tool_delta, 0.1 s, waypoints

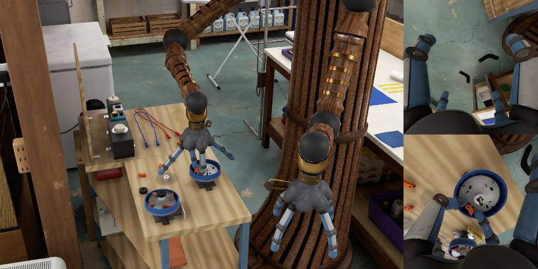R -24 1013 1544, 0 100 0, 34 0 -94, 31, tips 0 -25 179, 145 0 158, 1 26 179, -146 0 158. L 286 911 1058, 0 100 0, -58 0 82, 195, tips 0 110 179, 110 0 179, 0 -110 179, -110 0 179. Base. Camera 1089, 0 49 87, 100 1 0

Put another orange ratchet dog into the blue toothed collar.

R499497487500500500502t500497500i501500499m500502500r501500500 L500500500500500500500 B500500500
